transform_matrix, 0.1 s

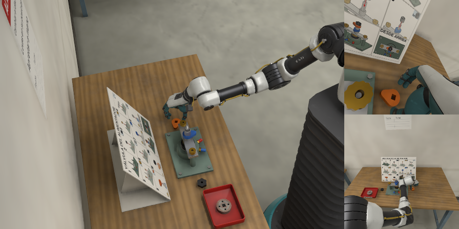R 477 -531 46, 0 0 -100, 71 -71 1, 50, tips 15 14 124, 24 79 125, 6 80 126, -10 40 66, -21 39 59. Base. Camera 1062 681 1562, -28 -61 -74, -88 48 -5
matrix: 0.708 0.706 0.004 0.477 0.706 -0.708 -0.003 -0.531 0.001 0.005 -1.000 0.046; gripper: 0.050; thumb: 0.015 0.014 0.124; index: 0.024 0.079 0.125; middle: 0.006 0.080 0.126; ring: -0.010 0.040 0.066; little: -0.021 0.039 0.059
base: 0.000 0.000 0.000

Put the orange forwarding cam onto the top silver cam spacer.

matrix: 0.702 0.712 0.004 0.477 0.712 -0.702 -0.002 -0.531 0.001 0.004 -1.000 0.040; thumb: 0.015 0.015 0.124; middle: 0.006 0.079 0.126; little: -0.022 0.040 0.059
